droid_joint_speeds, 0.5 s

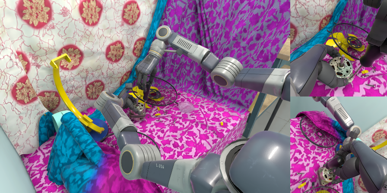R joints 3 81 -27 25 72 -98 -82, 630 -43 189, 1 13 -99, -16 98 13, 20, tips 15 29 124, 24 66 126, 7 63 124, -10 43 56, -22 42 51. L joints 3 63 -33 28 77 -60 -14, 675 -16 61, -28 -58 -76, -90 43 0, 68, tips 15 -6 125, 23 -88 125, 6 -89 126, -11 -43 56, -22 -42 51. Torso joints 479. Camera 73 441 675, 61 -52 -59, -66 -75 -2

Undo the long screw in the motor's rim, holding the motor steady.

[0.00, -0.01, 0.00, 0.01, 0.00, 0.00, 0.01, 0.94, 0.000, -0.010, 0.004, 0.000, 0.008, 0.002, 0.000, 0.000, 0.000, 0.000, -0.002, 0.003, 0.000, 0.000, 0.000, 0.00, 0.00, 0.00, 0.00, 0.00, 0.00, 0.00, 0.44, 0.000, 0.000, 0.000, 0.000, 0.000, 0.000, 0.000, 0.000, 0.000, 0.000, 0.000, 0.000, 0.000, 0.000, 0.000, 0.000]
